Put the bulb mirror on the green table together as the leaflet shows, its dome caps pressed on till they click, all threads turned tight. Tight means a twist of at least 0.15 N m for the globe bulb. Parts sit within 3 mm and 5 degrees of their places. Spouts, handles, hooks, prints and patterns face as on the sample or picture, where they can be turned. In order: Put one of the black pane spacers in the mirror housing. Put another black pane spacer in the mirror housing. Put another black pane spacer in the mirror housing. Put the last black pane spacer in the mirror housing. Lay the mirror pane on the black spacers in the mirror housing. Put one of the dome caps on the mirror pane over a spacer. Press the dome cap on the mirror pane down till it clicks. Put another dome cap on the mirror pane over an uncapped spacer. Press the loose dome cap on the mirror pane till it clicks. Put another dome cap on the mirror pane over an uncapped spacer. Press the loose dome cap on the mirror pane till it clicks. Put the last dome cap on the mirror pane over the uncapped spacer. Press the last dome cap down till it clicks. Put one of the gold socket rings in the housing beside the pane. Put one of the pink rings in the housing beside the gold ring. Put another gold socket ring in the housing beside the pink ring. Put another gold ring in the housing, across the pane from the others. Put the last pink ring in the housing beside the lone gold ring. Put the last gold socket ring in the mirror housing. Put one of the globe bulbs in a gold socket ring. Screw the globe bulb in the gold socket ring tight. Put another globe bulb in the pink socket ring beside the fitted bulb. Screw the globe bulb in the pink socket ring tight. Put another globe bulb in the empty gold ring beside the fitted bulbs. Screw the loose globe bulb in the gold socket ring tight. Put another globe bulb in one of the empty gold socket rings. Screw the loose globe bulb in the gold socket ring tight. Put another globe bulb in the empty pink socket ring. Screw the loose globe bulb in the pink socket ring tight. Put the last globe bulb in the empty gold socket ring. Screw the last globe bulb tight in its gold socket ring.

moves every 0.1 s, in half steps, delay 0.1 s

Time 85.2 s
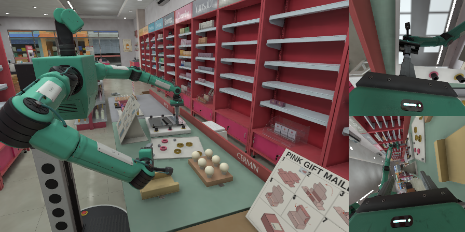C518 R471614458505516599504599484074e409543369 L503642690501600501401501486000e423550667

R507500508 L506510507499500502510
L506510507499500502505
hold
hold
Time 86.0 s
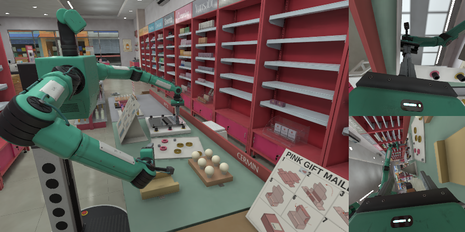C518 R472615459505516599503599484074e409543369 L505640690499600501401499486000e422549668

L483442457501494498500e470452526
L474450428501490498507e471450524
L472474405500488500500e477464516
L471494396500486500505e487478509
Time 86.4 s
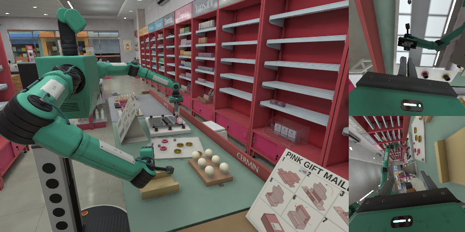C518 R471614458505516599503599484074e409543369 L500632676501600501402501479004e415539674

L470502393499484502500e491488505
L470500393497484501503e502488501
L469502393498484499500e509490495
L469500393500486500503e512494493
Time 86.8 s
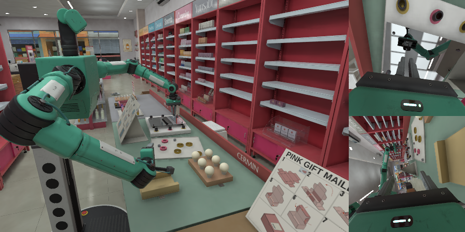C518 R472614458505516599503599484074e409543369 L494633650501600501406501467015e414535674

L469502393499486502500e519496487
L470504393497484501503e526496483
L470502393498484499500
L470500395500486500503
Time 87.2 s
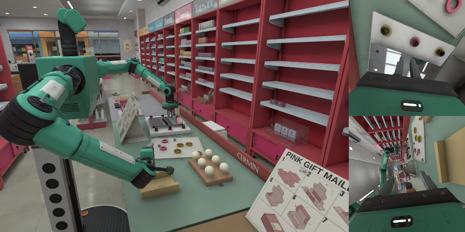C518 R472614458505516599503599484074e409543369 L488633626500600501410501456021e418534672

L468502394500486500500
L468502394500484500503e541500469
L468502394497484501500e546500462
L470500395497486501503e548504459
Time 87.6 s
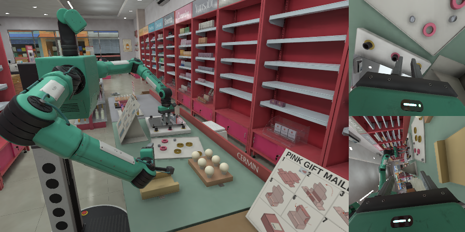C518 R472614458505516599503599484074e409543369 L482634606500600501415501447024e427534665

L470502395500486500500e550510455
L470506395500484500503e553512448
L470512395497482501500e554516441
L473520403498484499503
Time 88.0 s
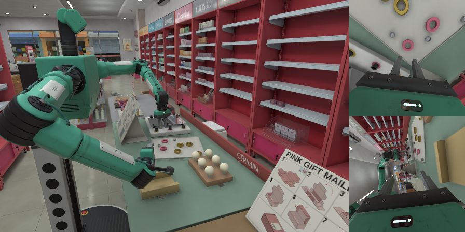C518 R472615458505516599503599484074e408543369 L476636580500600501423500436033e438536654

L475534417500486500500
L479548437500490500500
L485560456498494499500
L490560473
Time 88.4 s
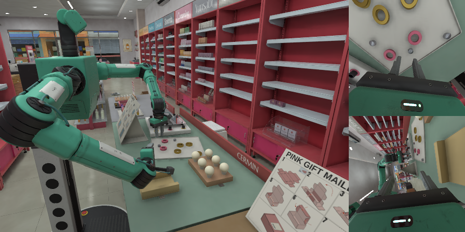C518 R472615458505516599503599484074e408543369 L473646567500600501427501432033e446545643

L494552489499500497500
L497534496e505520485
L498514499
hold
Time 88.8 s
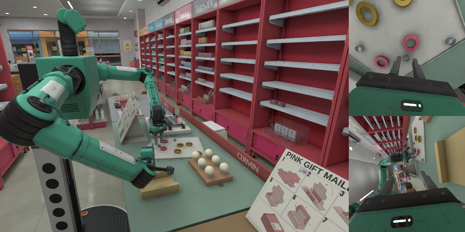C518 R472614458505516599503599484074e409543369 L472654566501600501427502432033e447550640

hold
hold
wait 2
L498498504
hold
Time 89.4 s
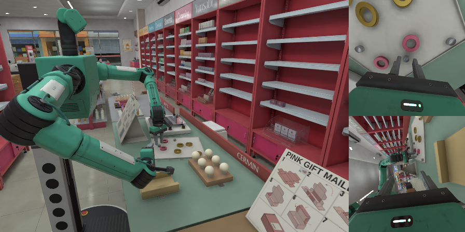C518 R472615458505516599503599484074e409543369 L472654566501600501427501432033e447550640

hold
hold
L496508503
L496518505
L496522505
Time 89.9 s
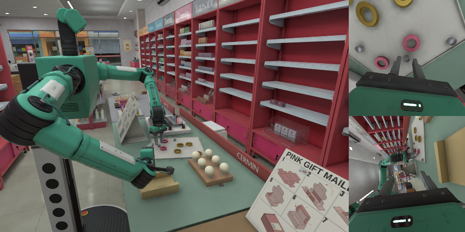C518 R472615458505516599503599484074e409543369 L472656566501600501427502432033e447551640

L496520503
L497512501
hold
hold
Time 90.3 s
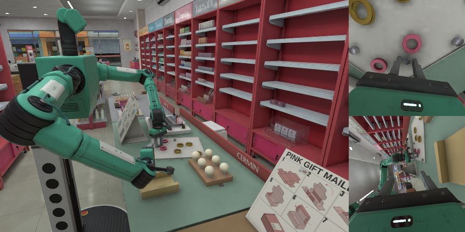C518 R472615458505516599503599484074e409543369 L472659566501600501427501432033e447553640

L497500501500500500468
hold
hold
hold
hold
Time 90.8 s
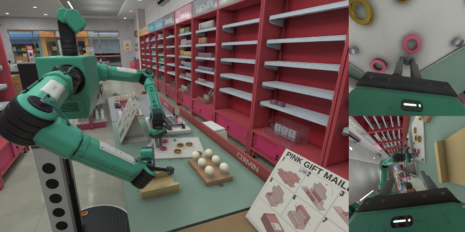C518 R472615458505516599503599484074e409543369 L472659566501600501427501432019e447553640

hold
L499478502
L498456504
L499432506e500452513
L498414510
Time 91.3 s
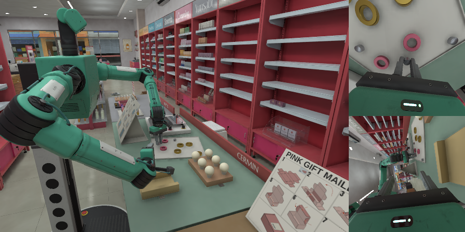C518 R472615458505516599503599484074e409543369 L472650567501600501427501432019e446547642

L502406525
L506414543
L506446571
L505480593e451480561
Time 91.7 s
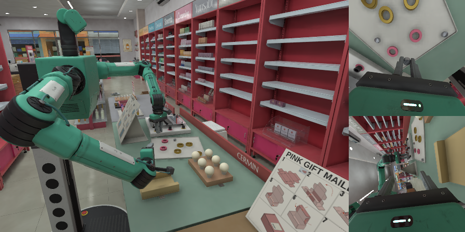C518 R472614458505516599503599484074e409543369 L473633576501600501427501432019e440537652

L496498602e445484560
L488500605
L478502603
L473500600
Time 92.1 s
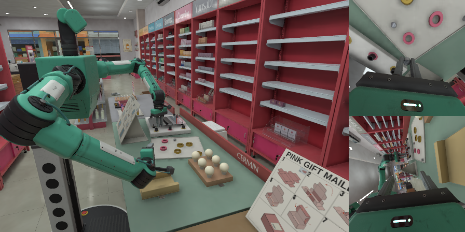C518 R472615458505516599503599484074e409543369 L471634598501600501427501432019e426534666

L469500600e427494552
L469500600e423488550
L469500600
L470500601e416510542
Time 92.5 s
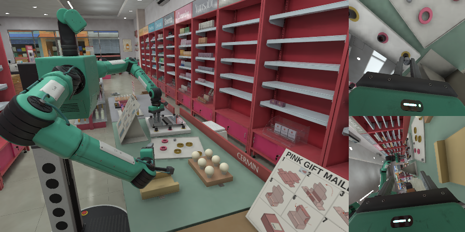C518 R472614458505516599503599484074e409543369 L464634623501600501427501432019e408533678

L470502601e410522542
L470500601503500499500e414514533
L470500601e421504527
L471500599e426502521
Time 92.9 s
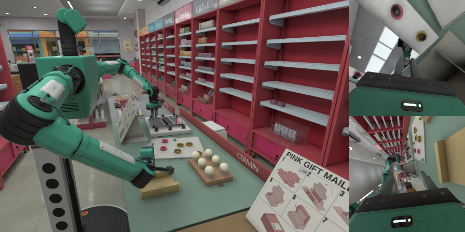C518 R472614458505516599503599484074e409543369 L458634642501600501427502432019e388536686

L471500599e431502516
L471500599e437502512
L470506596e443502509
L472512593e453502507
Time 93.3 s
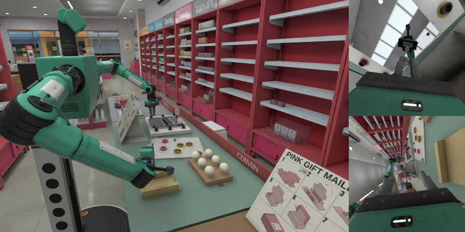C518 R472614459505516599503599484074e409543369 L452635664501600501427501432019e373536688

L476520579
L481526560
L487532536
L494532517
